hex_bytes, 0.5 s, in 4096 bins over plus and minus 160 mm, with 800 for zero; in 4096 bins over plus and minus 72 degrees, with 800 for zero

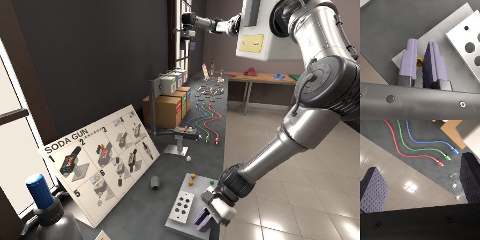R 49 39 1239, -4 100 -4, -57 1 82, 94. L 70 500 323, -63 71 -32, -45 0 90, 12. Base. Camera 549, 0 42 91, 100 -1 0

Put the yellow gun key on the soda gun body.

8008008008008008000009908EC602800800800EAE800800800
